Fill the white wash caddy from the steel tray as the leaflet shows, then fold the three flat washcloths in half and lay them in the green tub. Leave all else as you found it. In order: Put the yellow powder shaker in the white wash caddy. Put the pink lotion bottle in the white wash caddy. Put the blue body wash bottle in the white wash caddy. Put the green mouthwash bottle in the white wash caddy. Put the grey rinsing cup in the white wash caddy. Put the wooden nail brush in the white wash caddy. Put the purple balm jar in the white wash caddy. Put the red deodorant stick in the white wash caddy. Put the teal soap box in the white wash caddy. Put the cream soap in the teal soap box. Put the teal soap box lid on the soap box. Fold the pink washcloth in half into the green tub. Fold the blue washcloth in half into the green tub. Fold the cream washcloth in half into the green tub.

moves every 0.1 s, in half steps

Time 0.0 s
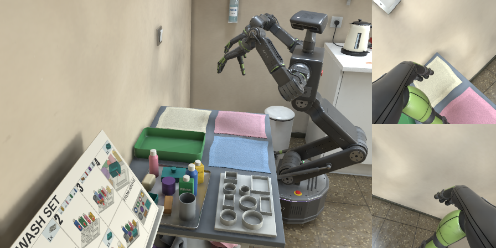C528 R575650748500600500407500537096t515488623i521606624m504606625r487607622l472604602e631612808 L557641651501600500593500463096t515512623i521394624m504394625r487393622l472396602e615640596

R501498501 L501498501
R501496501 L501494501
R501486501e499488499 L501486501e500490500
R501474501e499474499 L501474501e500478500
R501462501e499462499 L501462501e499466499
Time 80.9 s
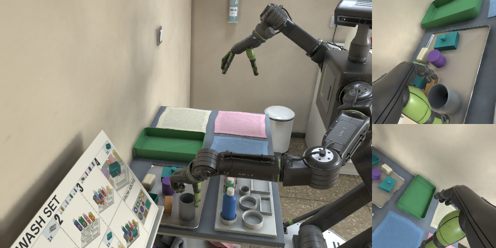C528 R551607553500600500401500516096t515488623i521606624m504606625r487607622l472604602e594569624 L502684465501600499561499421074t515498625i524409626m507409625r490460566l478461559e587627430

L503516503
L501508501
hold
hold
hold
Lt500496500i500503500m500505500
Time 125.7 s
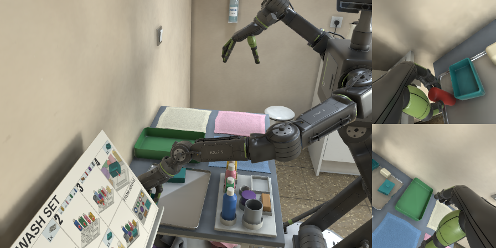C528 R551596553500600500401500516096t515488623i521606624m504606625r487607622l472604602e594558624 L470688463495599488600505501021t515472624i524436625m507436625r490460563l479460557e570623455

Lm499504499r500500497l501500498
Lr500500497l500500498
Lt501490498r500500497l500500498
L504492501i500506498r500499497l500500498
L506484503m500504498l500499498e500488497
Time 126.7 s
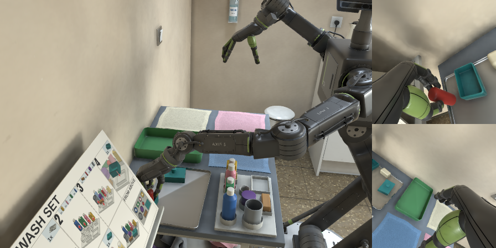C528 R551596553500600500401500516096t515488623i521606624m504606625r487607622l472604602e594558624 L472678463495599488600505501021t515472624i524436625m506436625r490458557l478458551e571618450

L537452516500488500500t501488497m500505498r500499499
L552456521500482500500r500499499
L562460525500478500500
L566464526500476500500
L568466527500476500500e516486477
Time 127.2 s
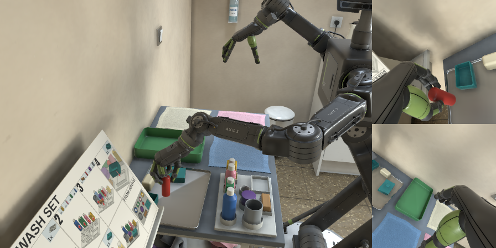C528 R552596553500600500401500516096t515488623i521606624m504606625r487607622l472604602e594558624 L487668469496599488598506519021t515472624i524436625m506436625r490457556l478458551e577614440

L568466527501476499500e511484483
L568466527500476497500
L568468527500476497500
L568466527500476500500
L568466527499476499500
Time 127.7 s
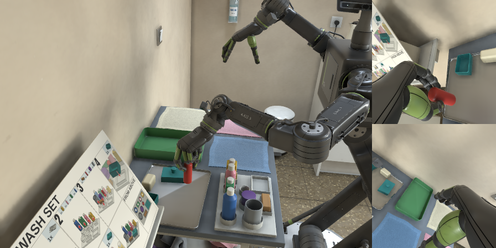C528 R551596553500600500401500516096t515488623i521606624m504606625r487607622l472604602e594558624 L504659475498599487591507541021t515472624i524436625m506436625r490457556l478458551e580611436

L566466526500476497500
L566468529500476497500
L568470527500476497500
L570476527500478497500e490496510
L573484524499478499500e492498509
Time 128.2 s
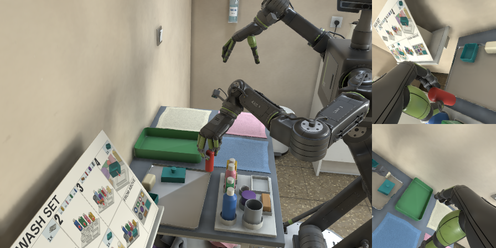C528 R551596553500600500401500516096t515488623i521606624m504606625r487607622l472604602e594558624 L522652482501599487580506559021t515472624i524436625m506436625r490457556l478458551e580610437

L574492523499480499500e493494505
L577498523500480497500e490484507
L577498523500480497500e486458509
L574500523500480497500e482436513
Re499502499 L574502520500480497500e482430519
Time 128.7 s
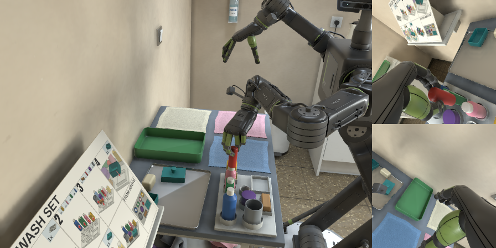C528 R552596553500600500401500516096t515488623i521606624m504606625r487607622l472604602e594558624 L542652487503599488568507573021t515472624i524436625m506436625r490457556l478458551e577602439

L574502520500480497500e481436526
L563514517500484497500e483454525
L546532515500488497500e481472529
L530552512e480484533
L516564509t500488497e480488530
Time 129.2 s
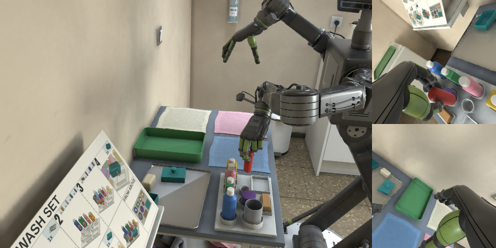C528 R551596553500600500401500516096t515488623i521606624m504606625r487607622l472604602e594558624 L554661491505599488560506580021t515472624i524436625m506436625r490457556l478458551e572591445

L507562507e481500532
L503556506
L502548504
L503540503
L503530503
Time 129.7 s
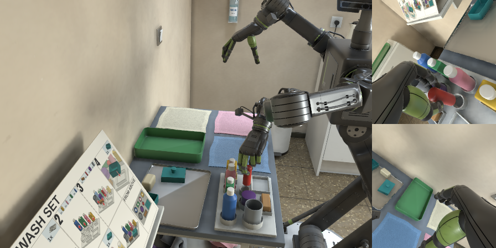C528 R551596553500600500401500516096t515488623i521606624m504606625r487607622l472604602e594558624 L554675491506599488560506580021t514472624i524436625m506436625r490457556l478458551e569595450

L501522501
L501512501
hold
L503498503
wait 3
L501498501
hold
L501498501
L501498501
hold
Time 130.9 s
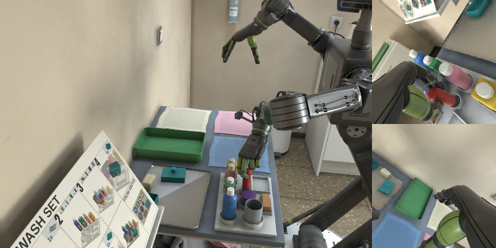C528 R551596553500600500401500516096t515488623i521606624m504606625r487607622l472604602e594558624 L554678491505599488560506580021t514472624i524436625m506436625r490457556l478458551e568597451

hold
L500500503500498500500
L500504503
L500508503500498503500
L500510503
L500514503
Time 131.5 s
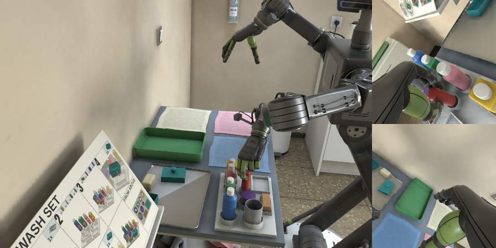C528 R551596553500600500401500516096t515488623i521606624m504606625r487607622l472604602e594558624 L553680492505599488559507581021t514472624i524436625m506436625r490457556l478458551e568599452

L503518503e495506509
L504518501
L501514501
L501510501
L501506501
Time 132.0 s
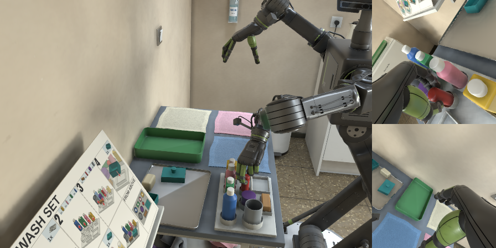C528 R551596553500600500401500516096t515488623i521606624m504606625r487607622l472604602e594558624 L553684492504599488559507581021t514472624i524436625m506436625r490457556l478458551e567601453

hold
hold
hold
Lt501494499i499504499m500503499
Lt501500500i500501500m500501500
Lt500502500i500498500m500498500
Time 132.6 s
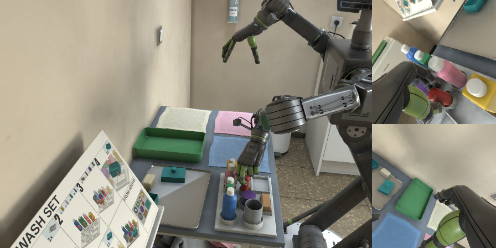C528 R551596553500600500401500516096t515488623i521606624m504606625r487607622l472604602e594558624 L553685492504599488559507581023t515474624i524436625m506436625r490457556l478458551e567601453

Lt500504500i500496500m500495500
Lt500506500i500492500m500492500r500501502l500501501
Lt500504500r500503503l501503503
Li500496500r500502506l500501504
Lr500501504l500501503
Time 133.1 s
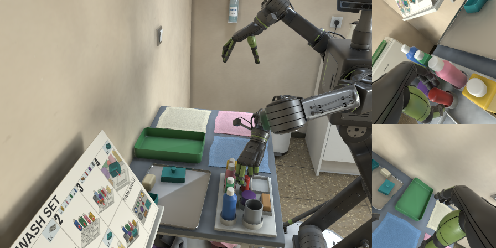C528 R551596553500600500401500516096t515488623i521606624m504606625r487607622l472604602e594558624 L553685492504599488559507581036t514479624i524428625m506428625r490460560l478460554e567601453

Ll500499504
Lt501500500r500500502l501501504
Lr500500502l501501504
Lr500500502
Lr500500502
L504492501t500512500i500488500m500488500r500500502
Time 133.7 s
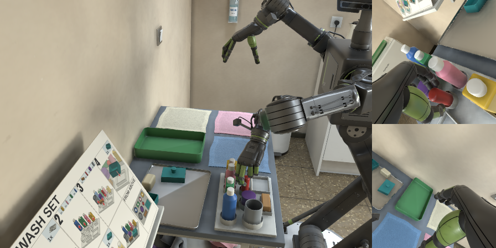C528 R551596553500600500401500516096t515488623i521606624m504606625r487607622l472604602e594558624 L553685492504599488559507581036t515479624i524428625m506428625r490460564l479461559e567601453

L504484501t500524500i500476500m500476500r500500502
L501472501t500526500i500474500m500471500
L501460501t500520499
L504446501
L506436500t500504499i500496499e509462484
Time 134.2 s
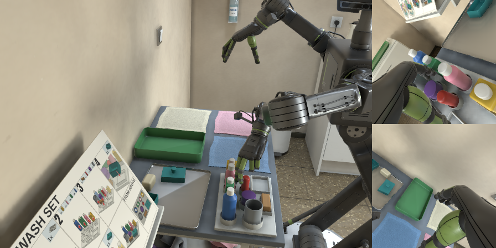C528 R551596553500600500401500516096t515488623i521606624m504606625r487607622l472604602e594558624 L554677492504599488558507581096t515509624i524399625m506397625r490460566l479461560e568597451

L503432500e510458490
L497430500
L483440498500506500500
L464460494501520501500
L449478493501528501500
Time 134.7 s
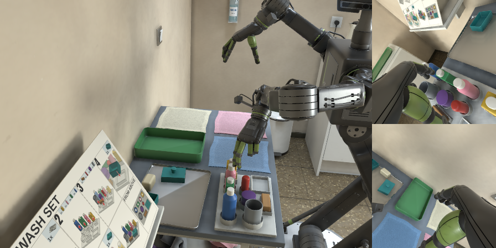C528 R551596553500600500401500516096t515488623i521606624m504606625r487607622l472604602e594558624 L550661491504599489564506577096t515510624i524396625m506396625r490460566l479461560e572588446

L439488492501532501500
L435492491501532501500e519494477
L435494491503532503500e520492475
L433492493504532501500e520496475
L432494491504532501500e516502482
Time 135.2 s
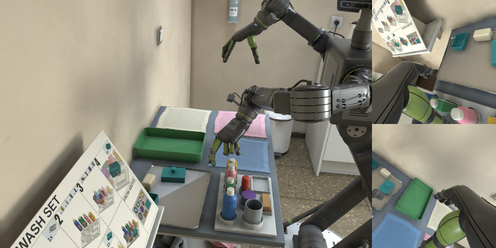C528 R551596553500600500401500516096t515488623i521606624m504606625r487607622l472604602e594558624 L532660488501600491583505555096t515510624i524396625m506396625r490460566l479461560e578586439

L430496490503532503500e514502485
L427498490501530501500
L426498489503530500500
L426498489504530501500
L425498490504528501500
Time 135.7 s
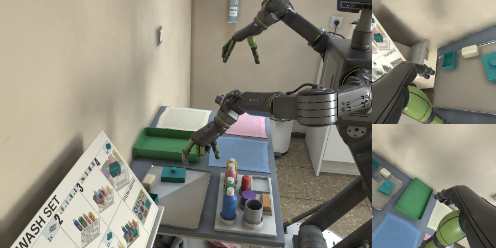C528 R551596553500600500401500516096t515488623i521606624m504606625r487607622l472604602e594558624 L511660485498600494596503529096t515510624i524396625m506396625r490460566l479461560e580587437

L425500490503528500500e489500512
L425502490503530500500
L426500489501530501500
L427502490503528500500
L426500491504528501500
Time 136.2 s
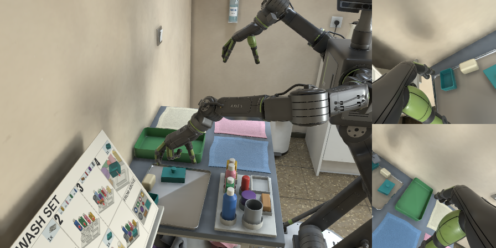C528 R551596553500600500401500516096t515488623i521606624m504606625r487607622l472604602e594558624 L491660481498600496600502503096t515510624i524396625m506396625r490460566l479461560e576589441

L426500491504528501500
L430500490503528503500
L437498491501524501500
L447498492501520501500
L460498496501516501500
